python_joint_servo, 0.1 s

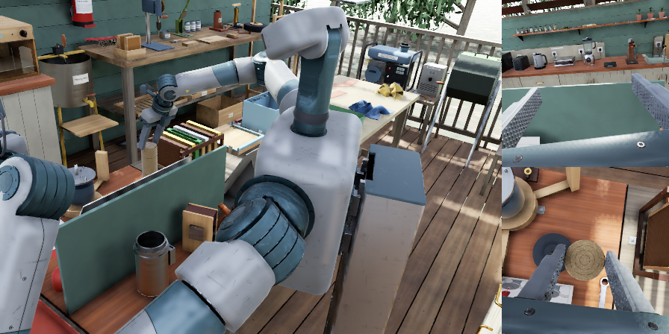R joints 102 65 -115 95 -106 60 55, 682 -522 231, 39 -13 -91, -32 -95 0, 57. L joints 46 53 5 143 -129 84 38, 568 343 621, 98 -20 -7, -20 -98 3, 128. Torso joints 802. Base. Camera -30 736 918, 22 -85 -47, -96 -28 8
right.servo_j([1.786, 1.131, -2.013, 1.656, -1.856, 1.047, 0.963])
right.gripper.move(0.057)
left.servo_j([0.794, 0.921, 0.094, 2.503, -2.255, 1.468, 0.662])
left.gripper.move(0.128)
torso.move(0.802)
base.move(0.000, 0.000, 0.000)

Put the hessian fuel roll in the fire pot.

right.servo_j([1.877, 1.139, -1.985, 1.801, -1.843, 1.186, 1.062])
right.gripper.move(0.048)
left.servo_j([0.791, 0.920, 0.095, 2.504, -2.256, 1.467, 0.661])
